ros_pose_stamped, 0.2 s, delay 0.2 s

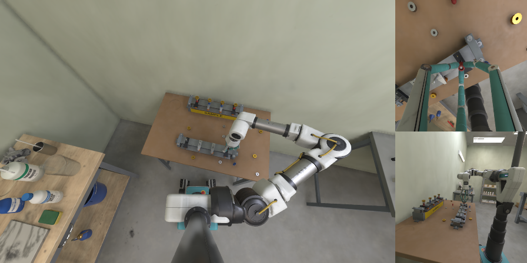R 357 -200 97, 0 0 -100, -96 -28 0, 10, tips 0 -12 198, 10 6 199, -9 6 199. Base. Camera 57 -8 1029, 41 1 -91, 2 -100 0
pose: {position: {x: 0.3568, y: -0.2005, z: 0.0966}, orientation: {x: -0.799, y: 0.602, z: 0.001, w: 0.000}}
gripper: {position: 0.0103}
thumb: {thumb_x: 0.0000, thumb_y: -0.0116, thumb_z: 0.1984}
index: {index_x: 0.0104, index_y: 0.0059, index_z: 0.1988}
middle: {middle_x: -0.0093, middle_y: 0.0060, middle_z: 0.1989}
base: {forward: 0.0000, left: 0.0000, turn_left: 0.000}

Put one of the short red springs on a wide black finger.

pose: {position: {x: 0.3568, y: -0.2009, z: 0.0782}, orientation: {x: -0.798, y: 0.603, z: 0.000, w: 0.001}}
gripper: {position: 0.0000}
thumb: {thumb_x: 0.0000, thumb_y: -0.0032, thumb_z: 0.1958}
index: {index_x: -0.0047, index_y: -0.0022, index_z: 0.1922}
middle: {middle_x: 0.0035, middle_y: 0.0014, middle_z: 0.1939}
base: {forward: 0.0000, left: 0.0001, turn_left: 0.000}
